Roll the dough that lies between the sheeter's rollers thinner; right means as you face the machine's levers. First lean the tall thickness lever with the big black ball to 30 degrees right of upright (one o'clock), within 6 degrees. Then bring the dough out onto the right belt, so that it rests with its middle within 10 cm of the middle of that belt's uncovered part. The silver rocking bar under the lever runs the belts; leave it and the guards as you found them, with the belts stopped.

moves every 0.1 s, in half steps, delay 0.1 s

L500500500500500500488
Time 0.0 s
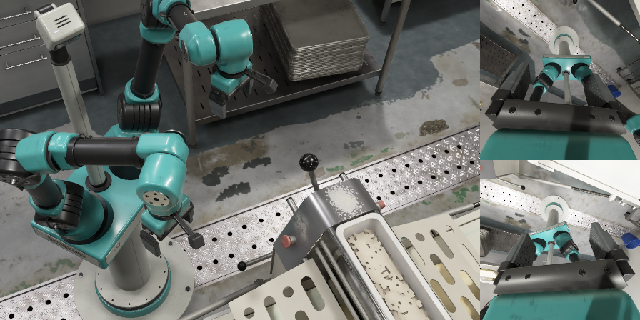C553 R468773412500600500440500420094 L501762499500600499439500420094

R502508504 L508504499498502499500
R504520511497498500500 L521510497497504497500
R509540523493494502500 L543520492494508495500
R514562536489490501500 L564530486491514492500
R521580544486488501500 L578536482486522488500
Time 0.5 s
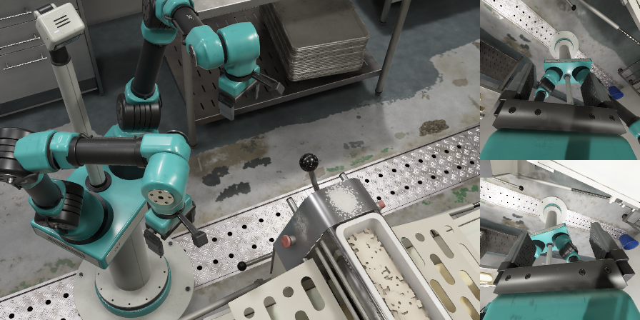C553 R470779415499600496442497419094 L508765497503600496436499423082

R519586548483484501500 L578538482482526487500
R521588549482482503500 L578536482480526486500
R521590549480482502500 L575534483482526484500
R522590548477480502500 L574536481482526484500
R519588548475478502500 L574538481482526484500
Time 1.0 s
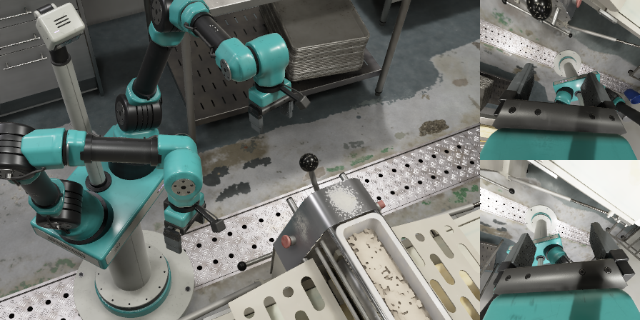C553 R475803428499598479456481412094 L529775493512597479419497441082

R522588548475478502500 L575546477482524484500
R522588548476476503500 L574558471480524486500
R521586547476476503500 L566570469485518490500
R521584547473476504500 L557578467492510494500
R519582545473478504500 L539574467
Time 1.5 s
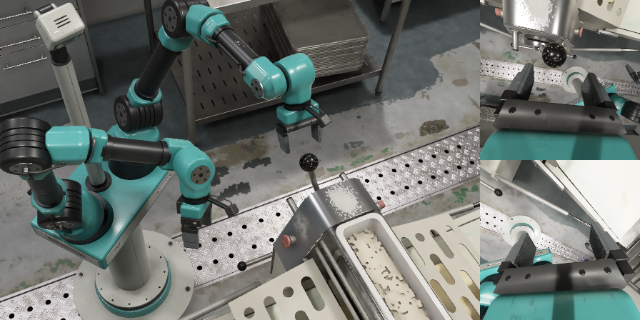C553 R481827441504590456476458413094 L548790486517591462409500459082

R522582545475476502500 L523564473498500499460
R522582545475476502500 L511546481500500500460
R522584548475476502500 L507534485500500500460
R522584548476476503500 L505520491500500500460
R522586548476478503500 L500508497500500500460
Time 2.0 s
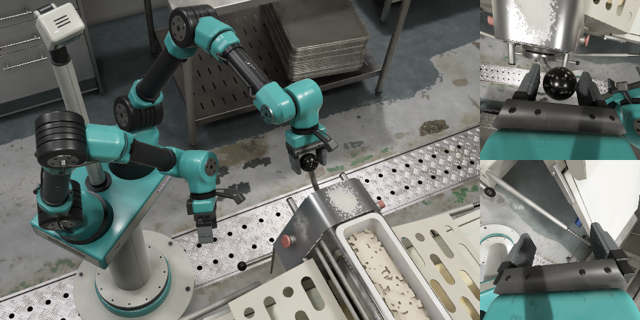C553 R487850454514576437496437423094 L553804480517591461409500459059

R524588549476478503500 L500502500500500500460
R522588551476478503492 L499500502500500500490
R522588551476478503500 L494502498500500497490
R522588551479480503489 L488504495502500494490
R524588549480482502500 L477508491506500487500
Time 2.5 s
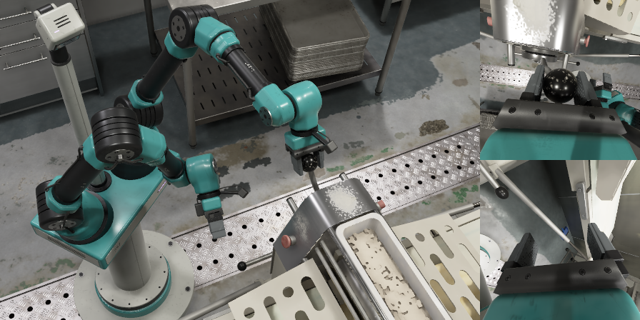C553 R494874468526560425512421440082 L553804479519590462409502459050

R525590548483484501493 L466514487508500481500
R527592539486486501500 L460518485511500478500
R531596529490490502492 L459522483513502479500
R532598512494494500500 L462520486509502484500
R535598493 L469516490506504490500
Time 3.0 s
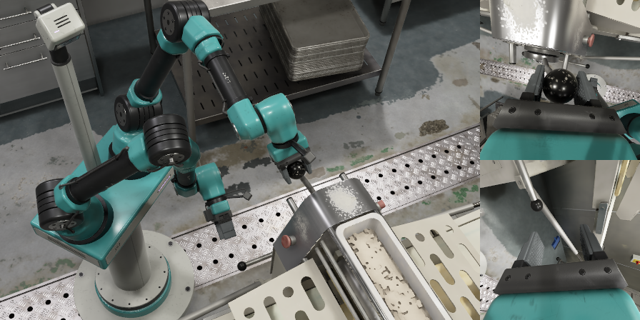C553 R501899478534550421520414454063 L545808476536588470412523459050

R537590472 L478512492504504495500
R539578449 L485508495501504498540
R534560442 L491504498500502503540
R525542445 L494500500500502506540
R518528457 L498488506499502504533
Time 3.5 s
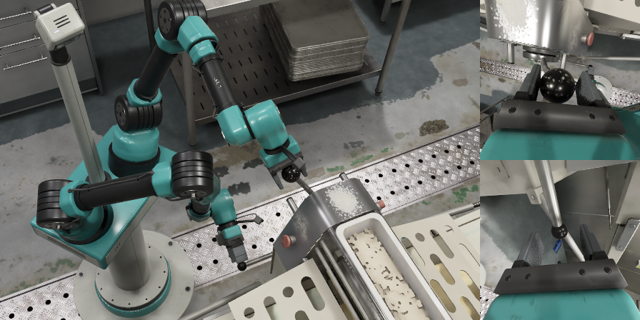C553 R511920468535550421520413454063 L542810474540587471412527460065

R513518469 L492474509
R508512481 L484454518
L478436532
L481428550
L492436562
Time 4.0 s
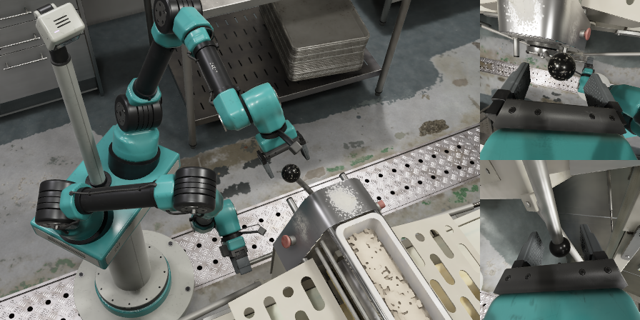C553 R514924462535550421520413454063 L538798480538588470412525461094

L499450560
L504468545
L504484527
L502496510
hold
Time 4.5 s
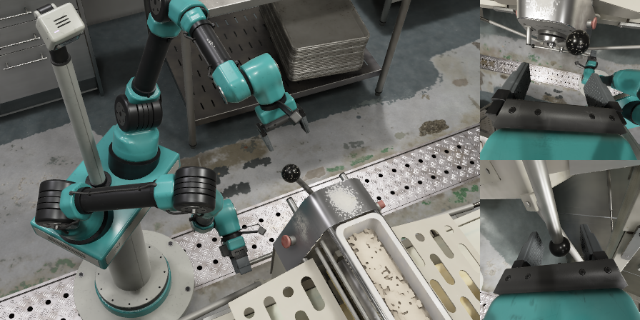C553 R513924462535550421520413454063 L538789492538588470412525461094

L500500500
R500500500500500500460
R500500500500500500460
R500498500500500500460
R501498498500500500460
R501500498500500500460
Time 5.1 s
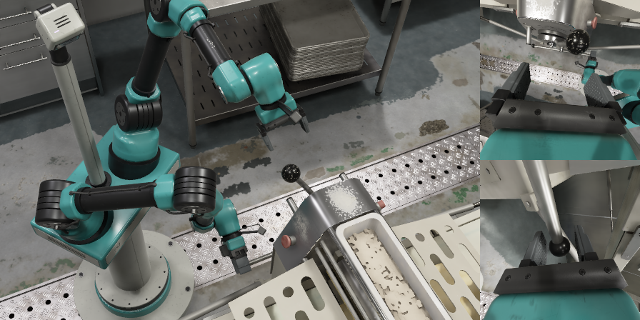C553 R514924462535550421520413454043 L538789492538588470412525461094

R500500500500500500466
hold
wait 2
R500508500
R500522500
R501540498
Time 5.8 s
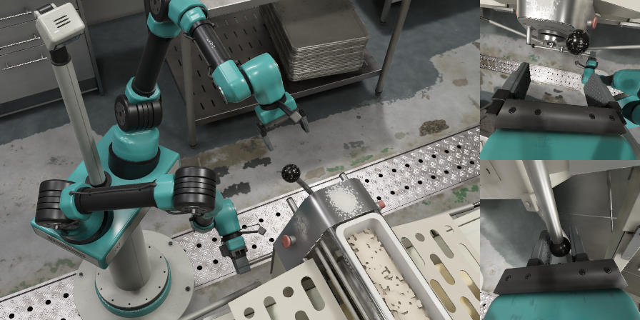C553 R514924462535550421520413454031 L538789492538588470412525461094

R504554501
R504552501
R504538501
R502522501
R502512501
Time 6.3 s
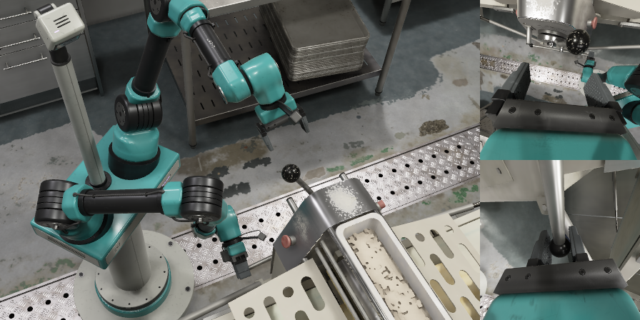C553 R514934462535550421518413454031 L538789492538588471412525461094

hold
hold
hold
hold
hold
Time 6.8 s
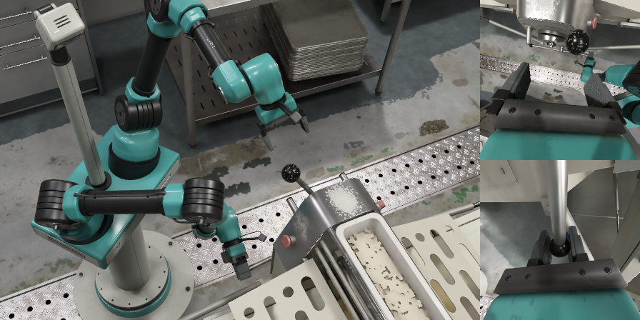C553 R515936462535550421519413454031 L538789492538588470412525461094

hold
hold
hold
hold
hold
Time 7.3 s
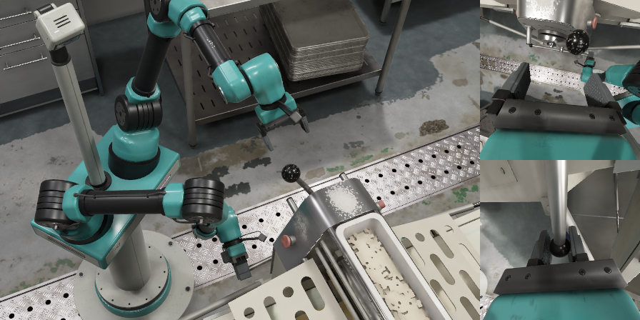C553 R515936462535550421519413454030 L538789492538588470412525461094

hold
hold
hold
hold
hold
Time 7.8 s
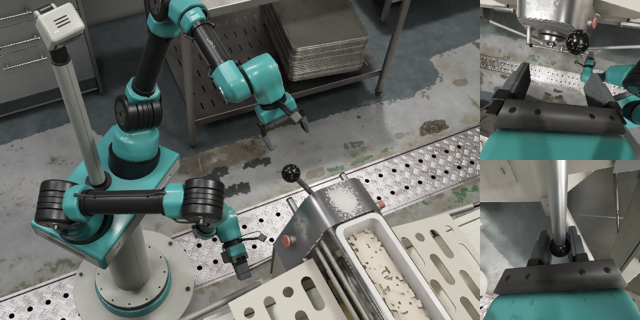C553 R515936462535550421519413454030 L538789492538588470412525461094

hold
hold
hold
hold
hold
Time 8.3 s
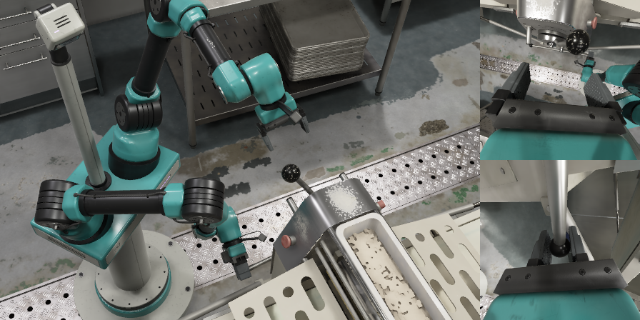C553 R515936462535550421519413454030 L538789492538588470412525461094

R496470499
R493442496
R494438498
R498454499
R500474500
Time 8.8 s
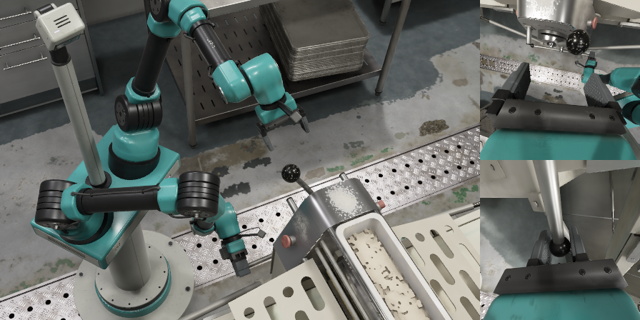C553 R513927462535550421522414455031 L538789492538588470412525461094

hold
hold
R499498502501502498540
R499498504501502498540
R498496506500502497540
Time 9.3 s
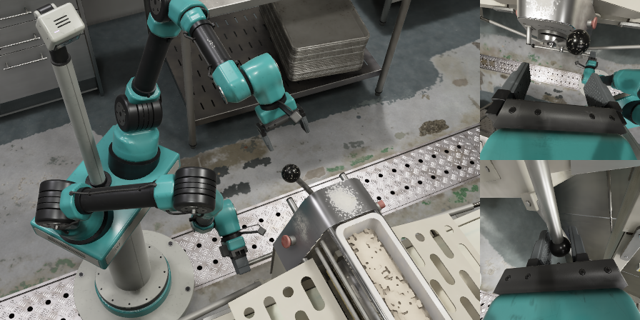C553 R513924462535550421521414455036 L538789492538588470412525461094

R498496506500500497540
R495494512500500500540
R490488521500500500536
R482474543
R472462560
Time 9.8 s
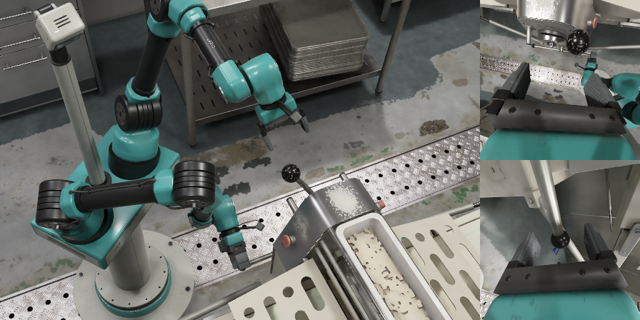C553 R512921466535550421520413455081 L538789492538588471412525461094

R470454569
R471456568
R479466553
R484478534
R493490518
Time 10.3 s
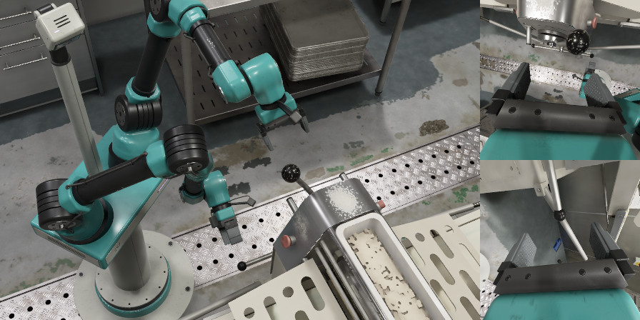C553 R504911482536550421520413455094 L538789492538588471412525461094

hold
hold
hold
hold
hold
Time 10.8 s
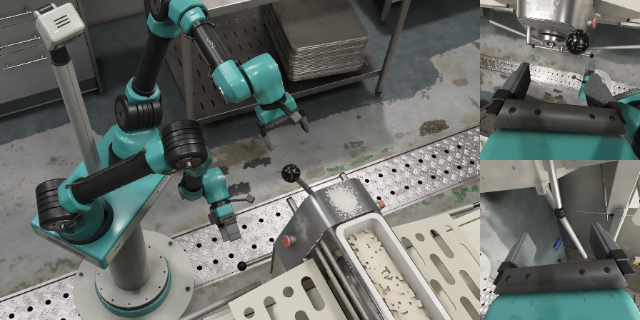C553 R504910484535550421520413455094 L538789492538588470412525461094

hold
hold
hold
hold
hold
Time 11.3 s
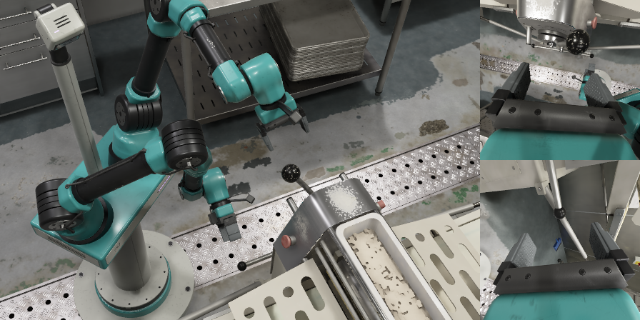C553 R504910484535550421520413455094 L538789492538588470412525461094

done
